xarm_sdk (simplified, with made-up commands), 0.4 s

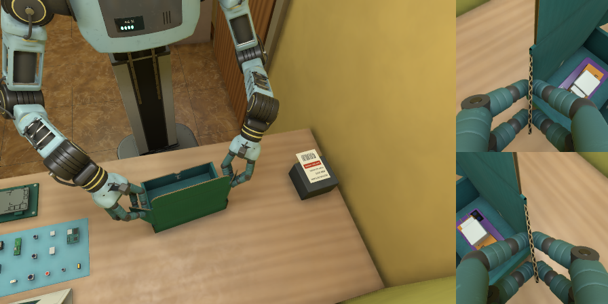R 499 -162 166, 44 45 -78, 71 -71 -1, 0, tips 18 -8 130, 19 5 130, -19 9 131, -19 -3 130. L 505 105 166, 42 -47 -78, -74 -67 1, 0, tips 19 5 130, 19 -8 130, -19 -8 131, -19 5 130. Base. Camera 791 -126 915, -43 29 -86, 40 91 11
right.set_servo_cartesian([498.9, -162.3, 166.0, -179.5, -39.0, 44.6])
right.set_gripper_position(0)
right.move_thumb(18.4, -7.8, 129.6)
right.move_index(18.6, 4.7, 130.1)
right.move_middle(-18.6, 8.9, 131.2)
right.move_ring(-18.6, -3.5, 129.7)
left.set_servo_cartesian([504.7, 104.7, 166.4, 179.2, -39.1, -47.1])
left.set_gripper_position(0)
left.move_thumb(18.7, 4.6, 130.5)
left.move_index(18.6, -7.7, 130.4)
left.move_middle(-18.6, -7.7, 131.1)
left.move_ring(-18.6, 4.6, 130.5)
base.move(0.0, 0.0, 0.0)

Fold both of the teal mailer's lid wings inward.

right.set_servo_cartesian([491.3, -149.5, 166.5, -180.1, -39.3, 25.0])
right.move_thumb(18.6, 15.3, 115.1)
right.move_index(18.6, -28.4, 103.8)
right.move_middle(-18.6, -29.1, 102.2)
right.move_ring(-18.6, 28.8, 104.3)
left.set_servo_cartesian([496.3, 92.6, 165.8, 179.3, -39.0, -27.1])
left.move_thumb(18.6, -20.5, 114.1)
left.move_index(18.6, 26.8, 104.8)
left.move_middle(-18.6, 31.0, 102.2)
left.move_ring(-18.6, -30.2, 102.8)
base.move(0.1, 0.1, 0.0)
